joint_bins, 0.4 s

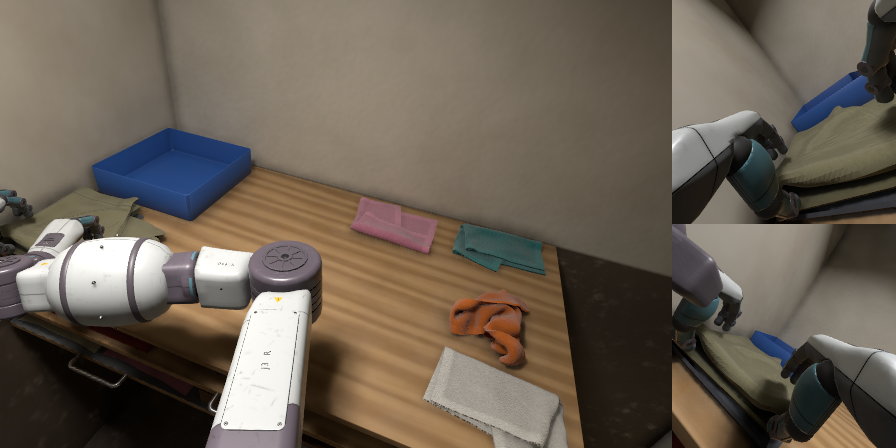R joints 117 4 -95 103 14 -94 97, 748 264 69, 55 5 -84, 84 2 55, 66, tips 21 14 153, 30 101 155, 6 100 154. L joints 50 44 3 113 31 -58 15, 808 458 72, 55 6 -83, -83 1 -55, 68, tips 21 -12 153, 30 -101 155, 6 -101 154. Torso joints 366. Base. Camera 104 -275 683, 81 -1 -58, 5 -100 9

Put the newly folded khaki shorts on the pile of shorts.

128 128 128 129 128 127 128 147 128 128 128 128 128 128 128 128 128 127 128 129 130 128 127 129 141 128 128 128 128 128 128 128 128 128 128 128 128 128
